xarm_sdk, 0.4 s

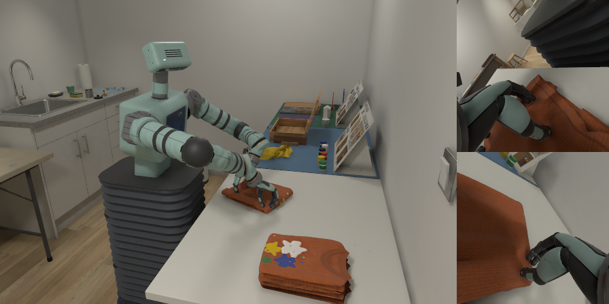R 504 -78 28, 0 0 -100, 92 40 0, 15, tips 13 25 104, 17 53 105, 3 53 106. L 375 41 26, 0 0 -100, 45 89 0, 56, tips 13 -8 105, 18 -74 105, 3 -79 105. Base. Camera 707 -1239 690, -27 89 -35, 96 28 -3
right.set_servo_cartesian([503.6, -77.8, 27.8, 179.9, 0.1, 113.3])
right.set_gripper_position(162)
right.move_thumb(13.0, 25.0, 104.3)
right.move_index(17.5, 52.8, 105.4)
right.move_middle(3.3, 53.1, 105.5)
left.set_servo_cartesian([375.4, 40.7, 25.6, -180.0, 0.1, 153.2])
left.set_gripper_position(590)
left.move_thumb(13.0, -8.0, 104.8)
left.move_index(17.9, -73.7, 105.1)
left.move_middle(3.3, -79.4, 105.0)
base.move(0.0, 0.0, 0.0)

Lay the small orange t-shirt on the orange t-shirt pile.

right.set_servo_cartesian([503.7, -77.5, 46.4, 179.8, 0.1, 113.3])
right.set_gripper_position(266)
right.move_thumb(13.0, 20.0, 104.3)
right.move_index(17.5, 58.2, 105.1)
right.move_middle(3.3, 58.3, 105.0)
left.set_servo_cartesian([374.7, 40.8, 43.2, -180.1, 0.1, 153.2])
left.set_gripper_position(307)
left.move_thumb(13.0, -20.0, 104.4)
left.move_index(17.9, -61.3, 105.1)
left.move_middle(3.3, -60.1, 105.4)
base.move(0.0, 0.1, 0.0)
